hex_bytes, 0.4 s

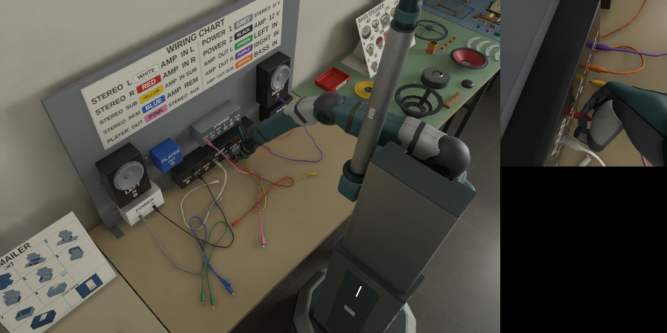R -100 1282 1104, -83 56 -5, 47 75 47, 0, tips 16 35 106, 19 56 108, 7 44 63. Base. Camera 1326, 0 77 64, 100 0 0

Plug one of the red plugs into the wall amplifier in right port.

8287C780D800800800FFC800800800800800800800800800800800800
